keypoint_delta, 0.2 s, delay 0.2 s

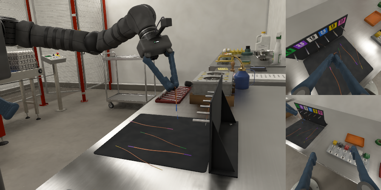R -245 107 336, 76 65 2, 17 -17 -97, 124. L 78 142 652, 32 81 -49, -90 11 -41, 0. Camera 299, -1 25 97, 100 5 0

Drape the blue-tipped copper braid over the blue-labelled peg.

L507503466543470484537473494
